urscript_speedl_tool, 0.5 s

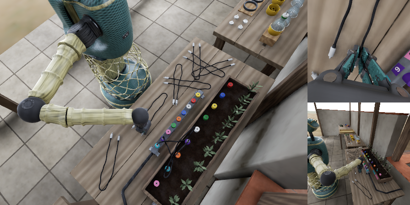R -112 1082 309, 0 100 0, 88 0 -48, 11. Camera 1100, -5 91 41, 100 5 0

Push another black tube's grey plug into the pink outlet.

speedl(in_tool([0.003, 0.000, -0.058, 0.01, -0.01, 0.00]), a=5)
rq_move(255)
